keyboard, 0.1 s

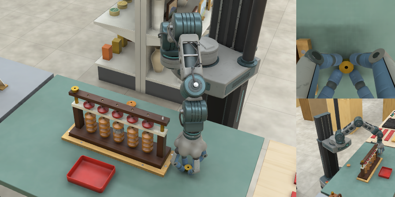R 156 1024 897, 0 100 0, 34 0 -94, 26, tips 0 -22 158, 24 0 158, 0 24 158, -22 0 157. Base. Camera 1044, 1 62 78, 100 -1 0

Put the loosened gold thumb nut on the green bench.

> z16 index -2 0 0 middle 0 -1 0 ring 1 0 1
